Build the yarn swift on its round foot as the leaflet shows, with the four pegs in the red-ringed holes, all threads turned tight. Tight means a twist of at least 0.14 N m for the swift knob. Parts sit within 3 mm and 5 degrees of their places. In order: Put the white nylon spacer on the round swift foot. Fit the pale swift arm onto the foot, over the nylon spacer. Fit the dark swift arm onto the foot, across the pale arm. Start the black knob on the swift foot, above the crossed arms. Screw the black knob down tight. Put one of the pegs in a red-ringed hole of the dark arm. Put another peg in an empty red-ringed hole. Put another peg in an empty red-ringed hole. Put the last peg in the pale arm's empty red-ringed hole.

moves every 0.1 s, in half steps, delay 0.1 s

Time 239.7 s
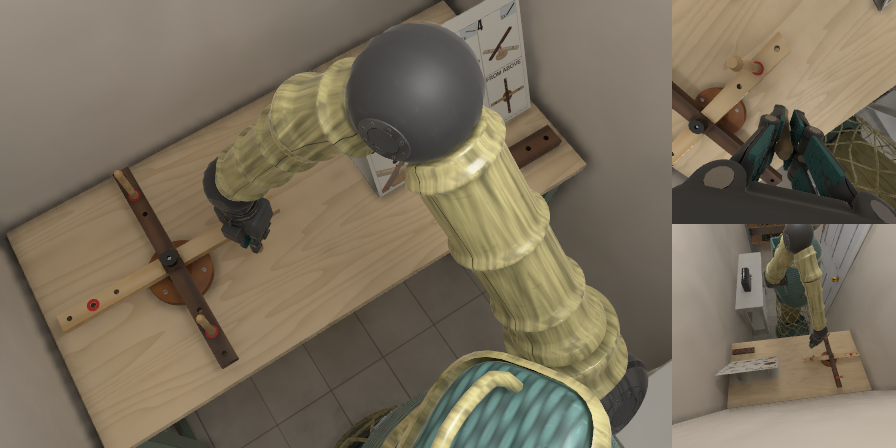C568 R454778356501600500590499457010e513619327

R394492468499488503500
R394492468500488500500e455528489
R394492468500488500500e463532509
R394490468499488503500e470536527
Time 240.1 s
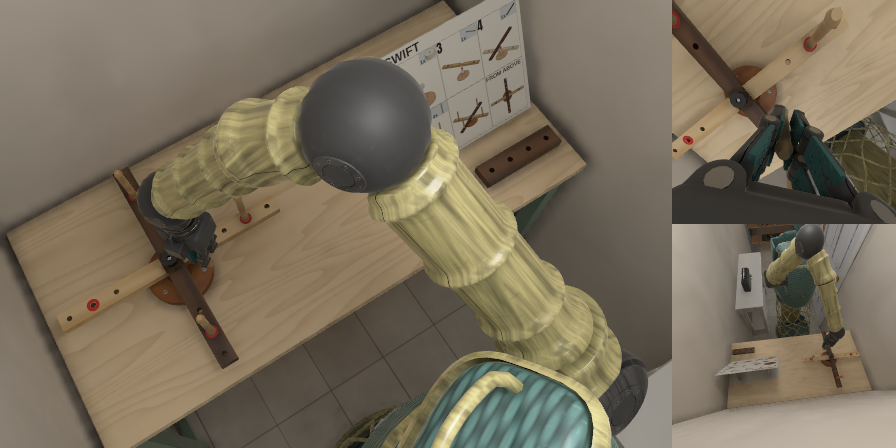C568 R431776348501600500594499465010e502625323

R395490470499488503500e467540526
R397492469501488502500e459542514
R395492465501490502500e459550522
R393492467498492501500e462558537
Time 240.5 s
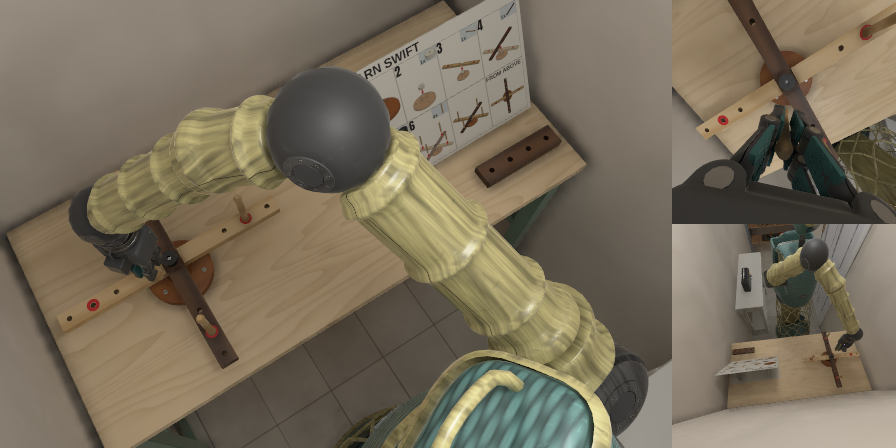C568 R408774341501600500597499474010e494634327

R395496470498494501500e457566537
R401504471e456574538
R417518475501498502500e458574531
R438530481e465568523
